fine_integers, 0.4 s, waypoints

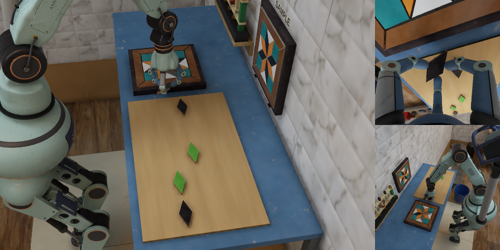R 382 90 57, 1 -10 -100, 68 -73 8, 34, tips 0 -28 133, 21 12 132, -20 12 132. Base. Camera 249 -1085 1003, 13 71 -69, 99 -17 1
38202,8968,5687,28344,11166,-331,3443,0,-2778,13287,2109,1178,13182,-2034,1219,13171,0,0,0

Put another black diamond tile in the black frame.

36928,18474,5601,29122,8074,331,1953,0,-2128,12973,1966,746,13042,-1971,743,13028,-8,2,0
